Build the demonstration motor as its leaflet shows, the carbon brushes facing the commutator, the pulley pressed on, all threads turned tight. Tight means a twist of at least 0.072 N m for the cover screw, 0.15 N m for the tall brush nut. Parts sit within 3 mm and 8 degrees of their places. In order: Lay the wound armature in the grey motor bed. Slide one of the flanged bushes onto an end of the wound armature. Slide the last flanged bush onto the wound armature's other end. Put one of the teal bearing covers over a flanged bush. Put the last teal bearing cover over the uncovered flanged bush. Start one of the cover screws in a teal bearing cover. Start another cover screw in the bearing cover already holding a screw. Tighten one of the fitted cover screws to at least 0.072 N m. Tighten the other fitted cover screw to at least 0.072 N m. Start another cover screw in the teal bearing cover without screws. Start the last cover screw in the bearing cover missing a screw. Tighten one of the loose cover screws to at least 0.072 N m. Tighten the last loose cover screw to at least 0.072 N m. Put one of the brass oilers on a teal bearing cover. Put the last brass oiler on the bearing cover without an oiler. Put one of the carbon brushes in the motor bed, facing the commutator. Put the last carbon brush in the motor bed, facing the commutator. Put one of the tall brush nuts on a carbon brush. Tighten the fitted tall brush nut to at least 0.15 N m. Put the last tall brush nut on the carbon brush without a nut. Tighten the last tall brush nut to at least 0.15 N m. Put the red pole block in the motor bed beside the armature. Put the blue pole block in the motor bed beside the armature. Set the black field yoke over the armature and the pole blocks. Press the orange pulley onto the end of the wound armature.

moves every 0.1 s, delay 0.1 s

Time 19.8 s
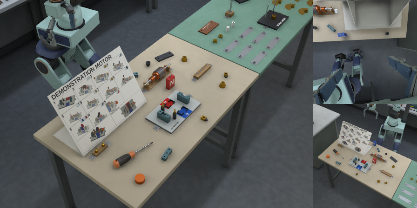C545 R396750606500600500456500410138e377658689

hold
R500497500
R500491500e500491500
R500483500e500482500
R500477500e500478500
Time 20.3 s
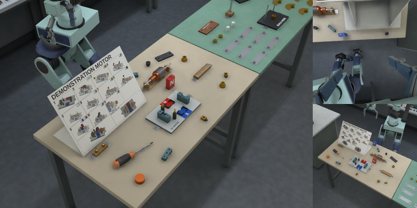C545 R396746606500600500456500410138e377657689

R500474500e499479501
R500477500e500480500
R500480500e500479500
R500482500e501479499
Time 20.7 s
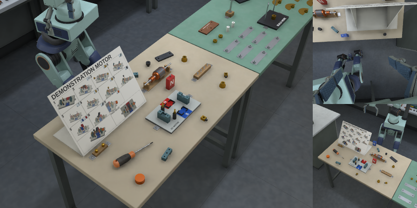C545 R396736606500600500456500410138e376647690

R500486500e501479498
Re501488499
hold
hold
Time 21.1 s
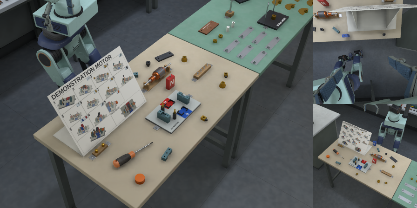C545 R396732606500600501456500410138e377639689

R500498500
hold
hold
B502497498
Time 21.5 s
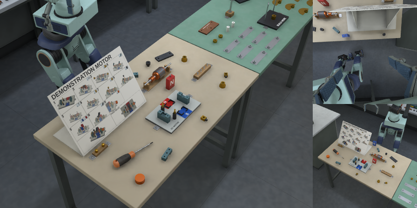C545 R396731606500600500456500410138e377640689

B506492495
B511486492
B515481489
B519477486
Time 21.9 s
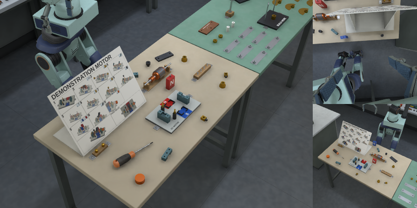C545 R395731599500600500454500411138e378640682

B522473484
B525469481
B527466479
B528465479
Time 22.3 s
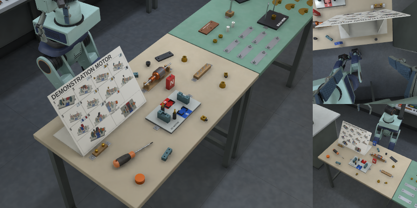C545 R394731584500600500450500414138e381640670

B528464479
B528464478
B527465479
B526467480
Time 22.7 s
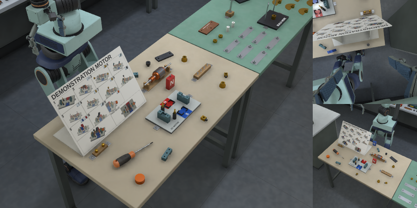C545 R391731564500600500444500417138e383640651

B524470482
B521474484
B518477486
B514482489
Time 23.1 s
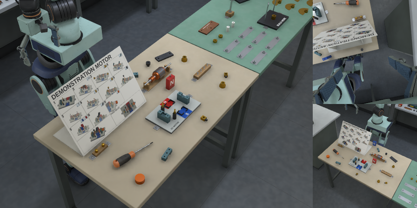C545 R388731547500600501440500420138e385640633

B510487492
B506493495
hold
hold
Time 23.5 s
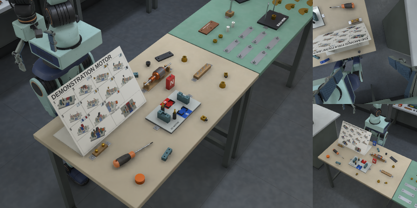C545 R386731541500600501438501422138e385640626

R512500501500499500500
R525501500500497500500
R537503498500495500500
R546505497500493500500
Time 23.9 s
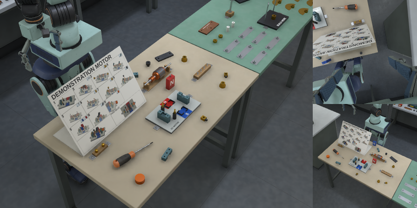C545 R393732541500600500440500420138e385640626

R553507497500491500500
R558509500500489500500
R559512508500487499500
R557514517500486499500
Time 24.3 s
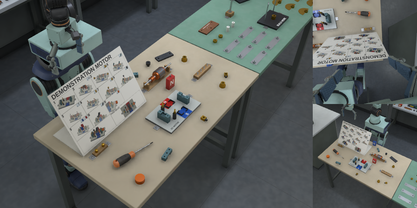C545 R417735541499600501453500412138e389639620

R552515525500486499500
R549517532500485499500
R544518538500485499500
R540517542500484499500
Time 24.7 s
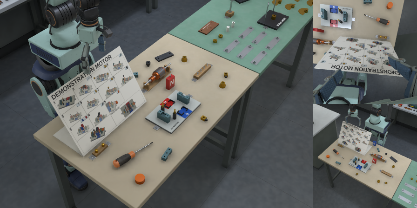C545 R439742553499600500473500404138e393639618

R537517544500484498500
R535518546501483498500
R533518548501483499500
R532518548501483500500
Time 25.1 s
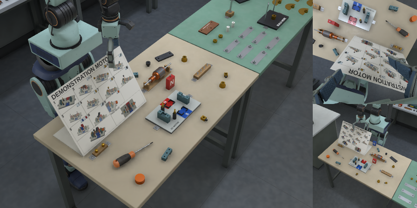C545 R455750572499600500498500400138e394639620

R532518548501481499500
R532519548501480499500
R533519548501480499500
R535518545501480499500
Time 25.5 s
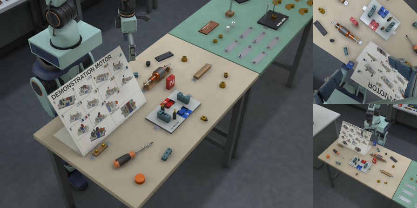C545 R471759596499600500531500405138e403640618

R537519543501480499500
R539522541501480499500
R539528537501481499500
R536534531500482499500
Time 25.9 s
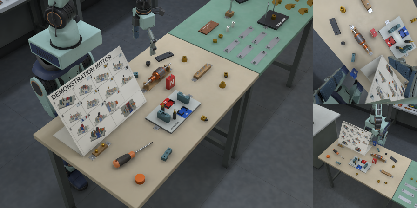C545 R485767612499600500555500416138e415642615

R531543525500484499500
R525549520501486499500
R517550512501488499500
R511547506500491499500
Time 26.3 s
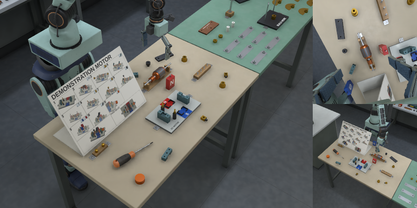C545 R498787623498600500573501431138e437651613

R506537502500494498500
R503528500500496498500
R501516499500498499500
R500506499
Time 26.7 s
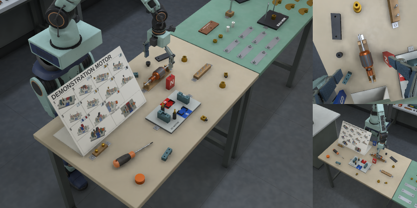C545 R500802624499600500578501438138e450660613

hold
hold
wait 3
R500500499
hold
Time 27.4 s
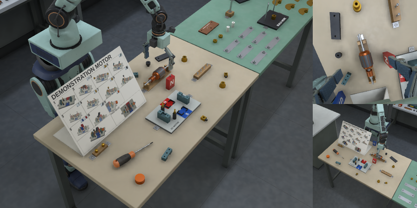C545 R500802624500600500578500438138e451661613

R500500499
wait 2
R500500500500500500460
R500500500500500500460
R500500500500500500460
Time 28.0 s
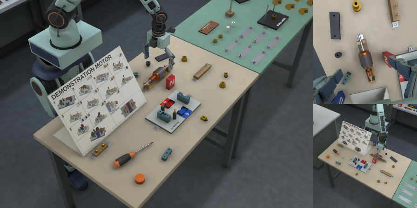C545 R500802624500600500578500438134e451661613

R500500500500500500460
R500500500500500500460
R500500500500500500462
hold
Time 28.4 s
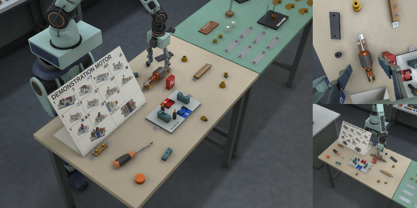C545 R500802624500600500578500438081e451661613

hold
R501501500
R502509499
R502517498
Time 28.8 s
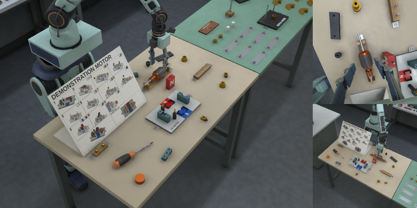C545 R500803624500600500578500438064e451661613

R502523499
R501523500
R500519500
R500513500499500500500
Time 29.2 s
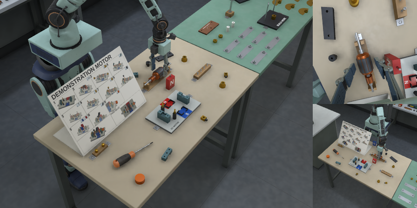C545 R501813623499600500578501438064e457667613

R501506500
hold
hold
R500500500500500500460
R500500500500500500460
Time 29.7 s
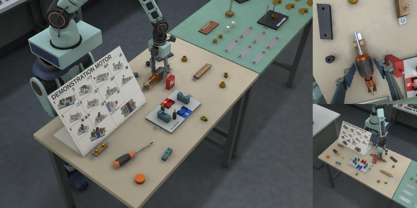C545 R501815623499600499578500438065e459669614

R500500500500500500460
R499500500500500500460
R500500500500500499460
R500500500500500500490
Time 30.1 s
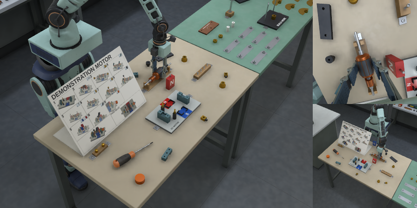C545 R501815623499600499578500438047e459669614

R500498500500500500490
R500490499500500500490
R500478498
R503465493
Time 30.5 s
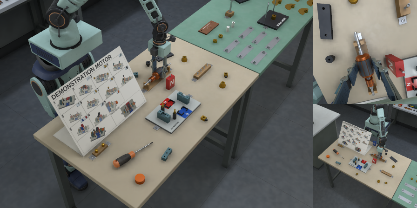C545 R501814623499600499578500438047e458668614

R506458485
R510461471
R514469458
R517481451
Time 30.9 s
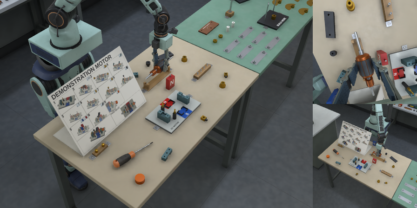C545 R503799616500600499578500438047e449660609

R519488448
R518494446
R517497447500500499500
R517502447
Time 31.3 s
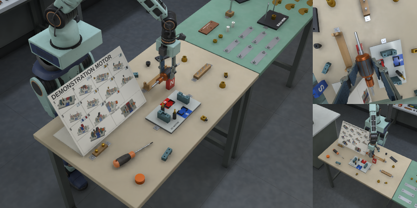C545 R511794594499600500578501438047e448663597

R517508449
R514517459
R510523470
R506523483
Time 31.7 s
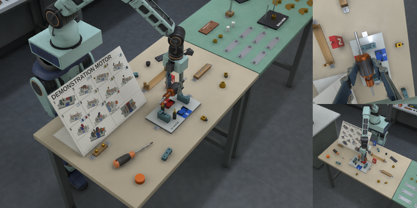C545 R518798572499600501578501438047e453673586

R503519493
R501510499
R500503501
hold
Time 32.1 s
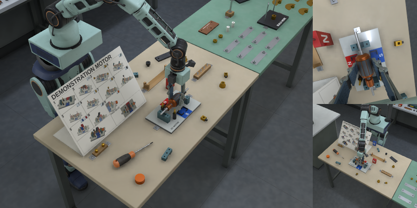C545 R520808567500600500578500438047e456679582

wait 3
R500497500
hold
R501499499
R501501499
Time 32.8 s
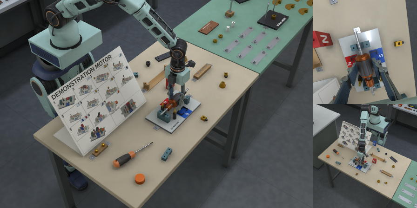C545 R520808567500600500578500438047e457680582

R500501500
R500500500
R500500500
R500501500
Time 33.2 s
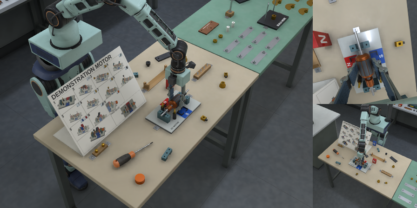C545 R521810567500600500578500438047e457681582

R500502500
R499501500
hold
hold
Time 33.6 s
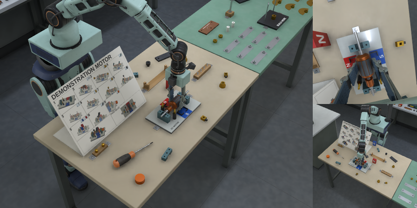C545 R521811567500600500578500438047e458682582

R500497500500500500500
hold
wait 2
R500500500500500500515
hold
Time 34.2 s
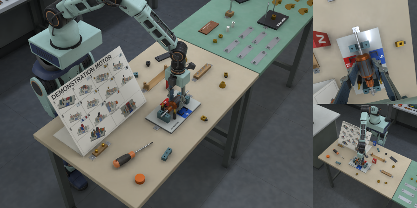C545 R521811567500600500578500438047e458682582

hold
hold
R499496500
R499486500
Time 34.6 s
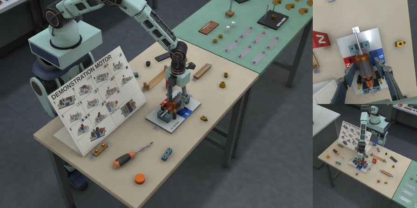C545 R521811567500600500578500438062e458682582

R502475502499498501500
R509466507497493503500
R521468516493486505500
R535485526488477507500
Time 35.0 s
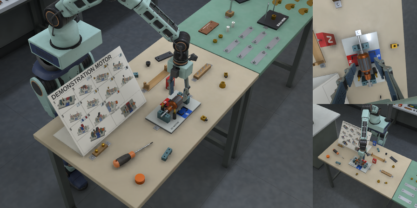C545 R523799569498600496583500444062e456677585

R546501534483470508500
R550509536479465507500
R549509535477463504500
R547507533476463500500
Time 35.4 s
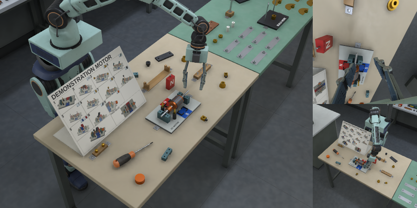C545 R543799583495595469599501488062e469686602

R548507533476463496500
R550508534477463493500
R549508534480465491500
R547509534483469491500
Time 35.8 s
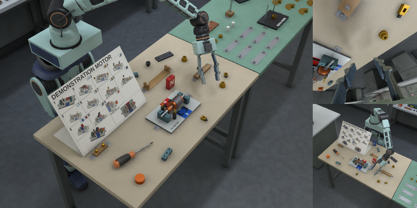C545 R564802597525578443591500541062e476695625

R539511529488476492500
R526517520492483493500
R514518510496490495500
R505513504
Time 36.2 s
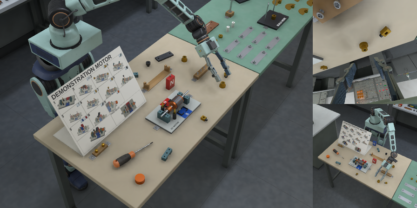C545 R578807607550565443574501567062e477703639

R502505501
R500502500500499500500
hold
hold
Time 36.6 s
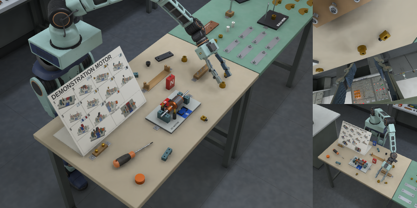C545 R579809608553564444573500569062e478706640

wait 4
R500500501
hold
hold
hold
R500508501500500500484
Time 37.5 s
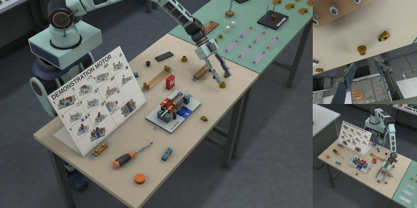C545 R579809608553564445573500569062e477706640

R500516501
R500521501
R501519501
R500516501
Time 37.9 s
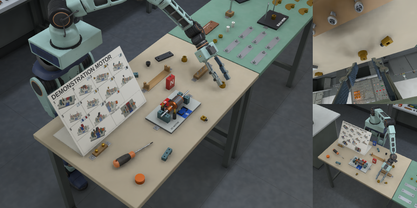C545 R579815608552565444573500569046e479710641

R500511500
R500505500
hold
hold
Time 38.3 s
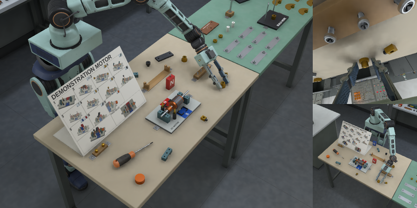C545 R579820608552564444573500569046e479715642

R500500500
R500500500500500500460
R500500500500500500460
R500500500500500500460
R500500500500500500466
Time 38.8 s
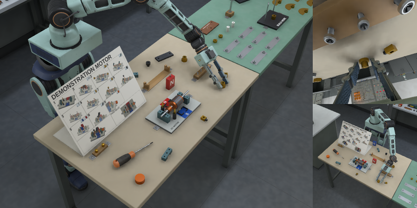C545 R579820608553564444573500569035e479715642

hold
hold
R500498500500501500500
R498489499503504502500
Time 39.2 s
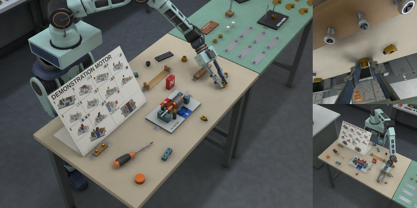C545 R579820608553564444573500569029e479715642

R494479497507508506500
R483477491514516511500
R474480487520522514500
R471487486525524514500
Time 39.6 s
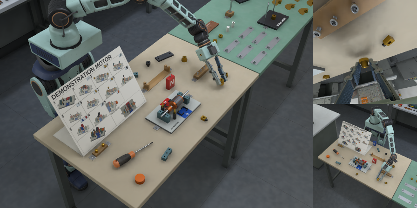C545 R576814607539574446581500558029e479708633

R471492488527525512500
R472495488527525510500
R474495489528525508500
R476495489529525504500
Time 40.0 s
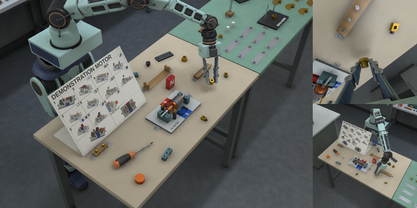C545 R563809602508595470597499525029e479705613

R477495489529526501500
R478494489529525499500
R478494488529525497500
R477494487528525494500
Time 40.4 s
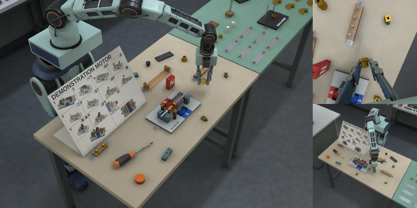C545 R553807597502599512599499486029e472701589

R475494486527526491500
R472499484526526488500
R472504484523523487500
R481514489515515491500
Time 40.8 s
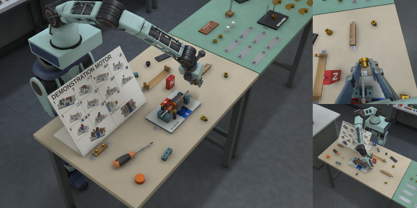C545 R543805591526586544587499450029e452696562

R492520495507506496500
R498516500
R499507500
hold
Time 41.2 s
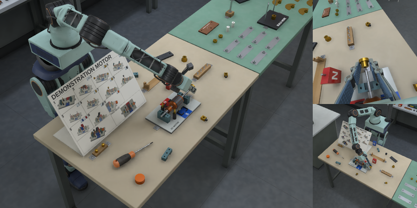C545 R538812588540576552579500439029e441704549

hold
hold
R499500499
R498500497500501501500
R497499496
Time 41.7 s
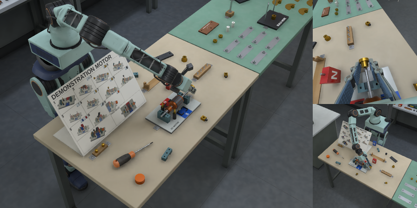C545 R537812588540576551579500439029e441704549

R496499496
R496500496
R496500496
R496500496
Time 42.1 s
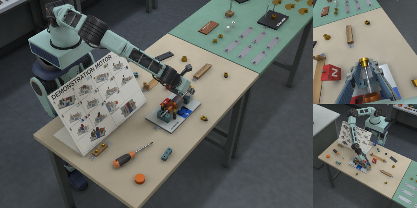C545 R536812586539577551578501438029e440704549

R496500496
R496500496
R496500496
R496500496
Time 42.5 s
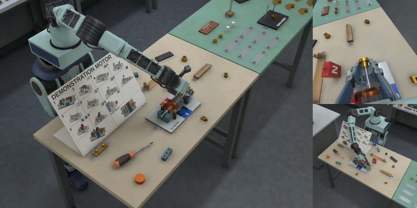C545 R534812584539577551578501438029e438704548

R497500496
R498500497
hold
hold
